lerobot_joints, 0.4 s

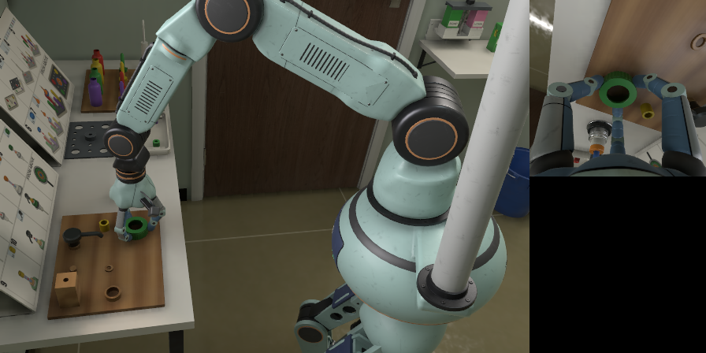R joints -3 54 92 -1 27 -18, 518 31 28, 0 0 -100, 93 38 0, 47, tips 0 -31 146, 27 16 146, -28 16 146. Torso joints 292. Base. Camera 142 754 835, 10 -77 -63, -97 -21 10
{"j1.pos": -3.3, "j2.pos": 53.9, "j3.pos": 91.8, "j4.pos": -1.1, "j5.pos": 27.4, "j6.pos": -18.1, "grip.pos": 33, "thumb_x.pos": 0.0, "thumb_y.pos": -30.9, "thumb_z.pos": 146.5, "index_x.pos": 27.3, "index_y.pos": 16.4, "index_z.pos": 146.3, "middle_x.pos": -28.1, "middle_y.pos": 15.9, "middle_z.pos": 146.2, "t1.pos": 291.6, "forward.pos": 0.0, "left.pos": 0.0, "turn_left.pos": 0.0}

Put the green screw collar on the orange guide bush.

{"j1.pos": -2.3, "j2.pos": 50.3, "j3.pos": 91.8, "j4.pos": -0.7, "j5.pos": 31.0, "j6.pos": -23.3, "grip.pos": 23, "thumb_x.pos": 0.0, "thumb_y.pos": -14.5, "thumb_z.pos": 140.3, "index_x.pos": 6.7, "index_y.pos": 3.8, "index_z.pos": 136.8, "middle_x.pos": -7.2, "middle_y.pos": 4.6, "middle_z.pos": 137.1, "t1.pos": 291.7, "forward.pos": 0.0, "left.pos": 0.0, "turn_left.pos": 0.0}
